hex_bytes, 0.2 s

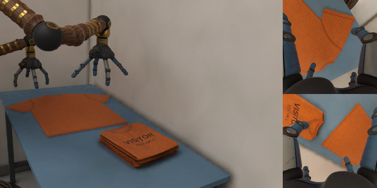R -189 368 1435, 0 100 0, -46 0 89, 178, tips 0 -98 179, 146 0 157, 0 99 179, -146 0 157. L -697 533 1791, 0 100 0, -84 0 -54, 178, tips 0 99 179, 145 0 159, 0 -99 179, -146 0 158. Base. Camera 1489, 2 30 96, 100 -7 0

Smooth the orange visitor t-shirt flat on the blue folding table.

84A80A8367FB7FE9052B280082E80180080080080078E8028008008007FE82181B8008008002B08007BE803800800800800867801800800800800800800
